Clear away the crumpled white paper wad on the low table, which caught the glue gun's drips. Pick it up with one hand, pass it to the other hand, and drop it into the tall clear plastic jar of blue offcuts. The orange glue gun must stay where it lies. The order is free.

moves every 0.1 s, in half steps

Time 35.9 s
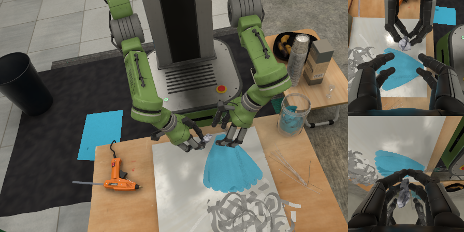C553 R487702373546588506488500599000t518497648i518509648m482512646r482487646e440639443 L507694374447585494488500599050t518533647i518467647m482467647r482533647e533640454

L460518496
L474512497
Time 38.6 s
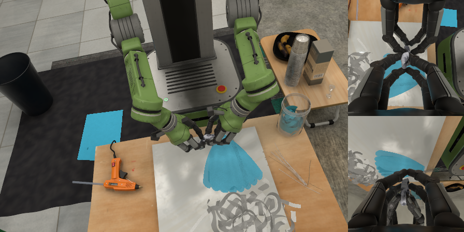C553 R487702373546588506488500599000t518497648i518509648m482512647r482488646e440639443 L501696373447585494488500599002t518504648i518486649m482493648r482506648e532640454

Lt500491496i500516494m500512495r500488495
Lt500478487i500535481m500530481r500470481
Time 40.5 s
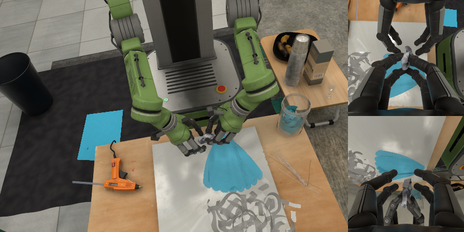C553 R487702373546588506488500599035t518475646i518525647m482526647r482474646e440639443 L501696373447585494488500599000t519503647i518491647m482496647r482504647e532640454

R484502498t500489500i500511500m500510500r500490500 L520486504500498498500
R474504499i500510500 L537476510500488496500
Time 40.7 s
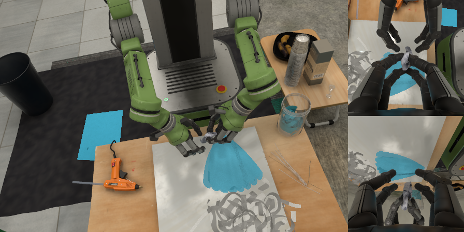C553 R486702372546588506488500599044t518470646i518530647m482529647r482470646e439639443 L503695373448585493487500599000t519503647i518490647m482496647r482504647e532641454

R464504498 L552470520503476494500
R456504495 L565468531505466494500
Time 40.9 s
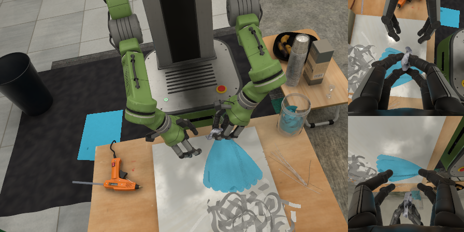C553 R482702372547588506488500599055t518464646i518535647m482535647r482465646e438639444 L508691375450586490479499598000t519503647i518490647m482496647r482504647e533641458

R454504495 L576466539505462492500
R456504495 L582470543505458492500
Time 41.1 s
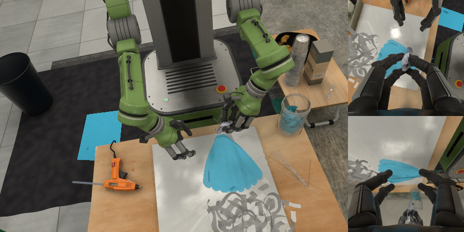C553 R477702371547588506488500599056t518464646i518536647m482535647r482465646e437639443 L516688379454588484465499594000t519503647i518490647m482496647r482504647e534642465

R456504495 L584476545503456492500
R460504496 L583482549503456494500
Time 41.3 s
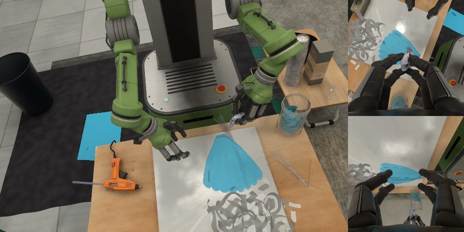C553 R472703371547588506488500599056t518464646i518536647m482536647r482464646e436639443 L526685384460589478450499586000t519503647i518490647m482496647r482504647e534643471

R468504497 L585484552502456496500
R480502498 L585488550500456496500
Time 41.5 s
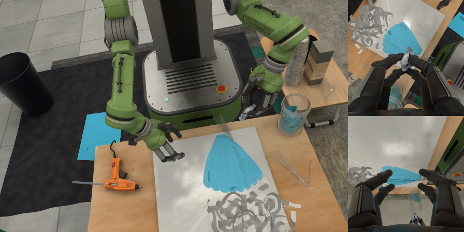C553 R469703370547588506488500599056t518464646i518536647m482536647r482464646e435639443 L535682389465589472436499577000t519503647i518491647m482496647r482504647e533643478

R490502499 L585492550498456498500
L587494550498454500500
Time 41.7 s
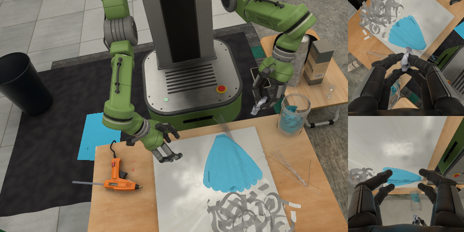C553 R468703370547588506488500599056t518464646i518536647m482536647r482464646e434639443 L542681393469589468427500569000t519503647i518491647m482496647r482504647e531643483

L587496550498454500500
L587500550496456500500
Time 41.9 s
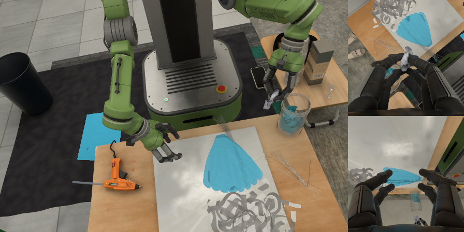C553 R468703370546588506488500599056t518464646i518536647m482536647r482464646e434639443 L554680399476589461414500552000t519503647i518491647m482496647r482504647e529643487

L587502550494456499500
L578502543496460502500
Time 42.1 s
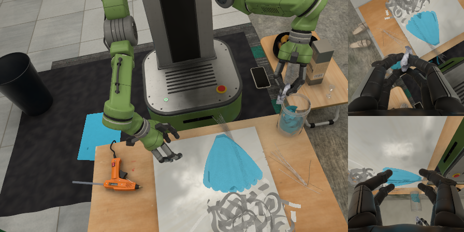C553 R468703370546588506488500599056t518464646i518536647m482536647r482464646e434639443 L564680405483588455407501537000t518503647i518491647m482496647r482504647e526643490

L561504533496470502500i500547463
L538504520496480500500
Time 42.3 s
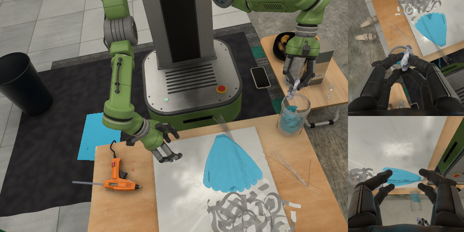C553 R468703370546588506488500599056t518464646i518536647m482536647r482464646e434639443 L571680408487587452403500526000t518503647i518491647m482496647r482504647e524643490

L515504510
hold
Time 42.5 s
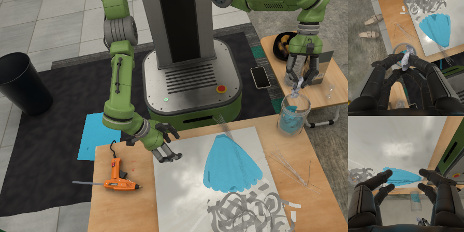C553 R468703370546588506488500599056t518464646i518536647m482536647r482464646e434639443 L573680409489586451402500522000t518503647i518491647m482496647r482504647e523643490

L500502500
hold
hold
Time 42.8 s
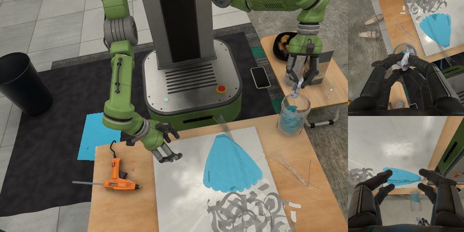C553 R468703370546588506488500599056t518464646i518536647m482536647r482464646e434639443 L573681409489586451402501522000t518503647i518491647m482496647r482504647e523643490

hold
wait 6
L505524490504500500500
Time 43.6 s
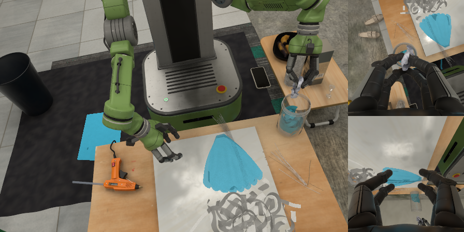C553 R468703370546588506488500599056t518464646i518536647m482536647r482464646e434639443 L573681409490587451402501522000t518503647i518491647m482496647r482504647e523643490

L508544483508500499500
L507548487508500499500
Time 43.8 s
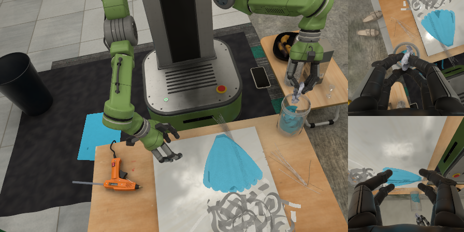C553 R468703370546588506488500599056t518464646i518536647m482536647r482464646e434639443 L574686407490588454403500522000t518503647i518491647m482496647r482504647e525643489

L502540496506500499500t501467476m500544463r500456463
L500522500t501479485i500535476m500531476r500469476
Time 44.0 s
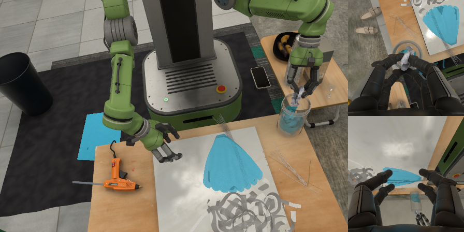C553 R468703370546588506488500599056t518464646i518536647m482536647r482464646e434639443 L574690407490589456402500522000t518503647i518490647m482496647r482504647e526644488

Lt501504497i500507494m500502494r500498494
Lt501523500i500484499m500479499r500521499
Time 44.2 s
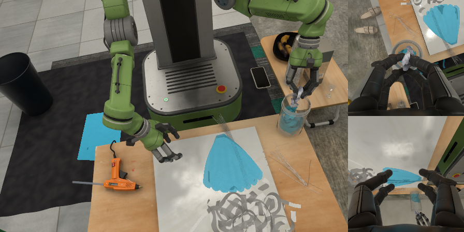C553 R468703370546588506488500599056t518464646i518536647m482536647r482464646e434639443 L574690407490589456402500522000t518506645i518491646m482494645r482506645e526644488

Lt501526501i500479500m500477501r500523501
Lt500524501i500477501
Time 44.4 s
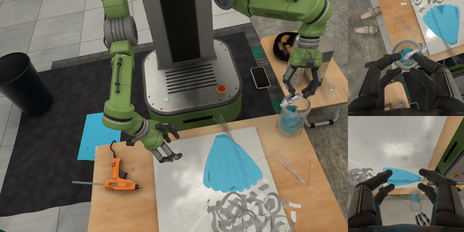C553 R468703370546588506488500599056t518464646i518536647m482536647r482464646e434639443 L574690407490589456402500522031t519525647i518478646m482479646r482521646e526644488

Lt500509500i500489501m500489501r500511501
Lt500501500i500497500
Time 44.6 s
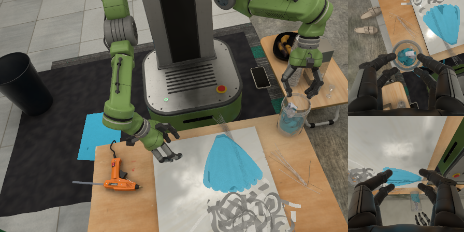C553 R468703370546588506488500599056t518464646i518536647m482536647r482464646e434639443 L574690407490589456402500522044t519530646i518471646m482473647r482527647e526644488

hold
Lt500498500i500501500
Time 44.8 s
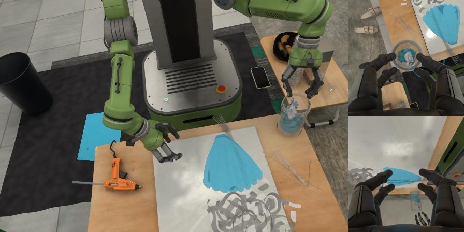C553 R468703370546588506488500599056t518464646i518536647m482536647r482464646e434639443 L574690407490589456402500522042t519529647i518471646m482472647r482528647e526644488

hold
hold
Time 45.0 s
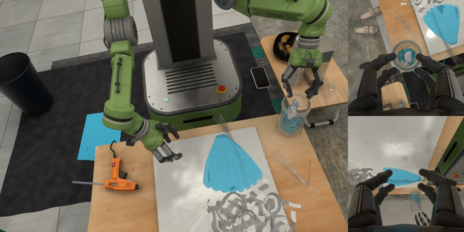C553 R468703370546588506488500599056t518464646i518536647m482536647r482464646e434639443 L574690407490589456402500522041t519528646i518472646m482472647r482528647e526644488

hold
hold
hold
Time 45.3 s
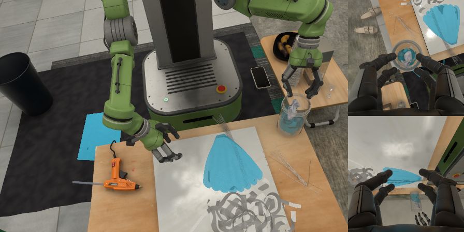C553 R468703370546588506488500599056t518464646i518536647m482536647r482464646e434639443 L574690407490589456402500522041t519528646i518472646m482472647r482528647e526644488

L488488497t500506500i500494500m500494500r500506500
L471474493t500507500i500493500m500492500r500508500
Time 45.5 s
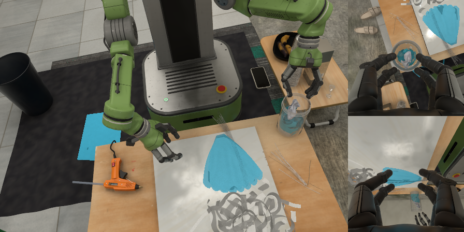C553 R468703370546588506488500599056t518464646i518536647m482536647r482464646e434639443 L573689406490589456402500522042t519529646i518471646m482471647r482529647e526644489

L447470488m500493500r500507500
L428472482
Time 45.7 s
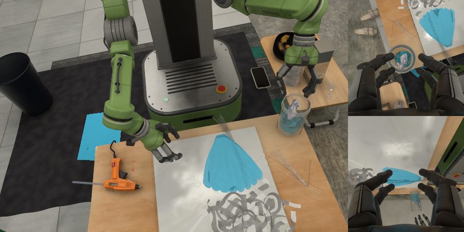C553 R468703370546588506488500599056t518464646i518536647m482536647r482464646e434639443 L568686405491589456402500522052t519534646i518466646m482466647r482534647e525643491

L418480479
L418486479
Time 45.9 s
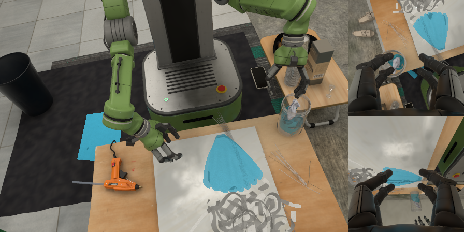C553 R468703370546588506488500599056t518464646i518536647m482536647r482464646e434639443 L559683403491589456402501522054t519535646i518465646m482465647r482535647e524642494

L430492482
L447496488
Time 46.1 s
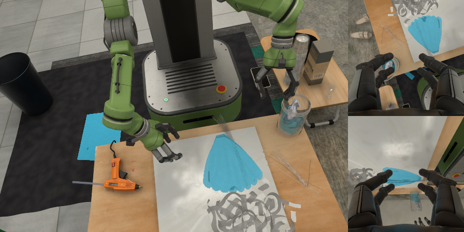C553 R468703370546588506488500599056t518464646i518536647m482536647r482464646e434639443 L551682401491589456402501522054t519535646i518465646m482465647r482535647e525642496

L471498493
hold
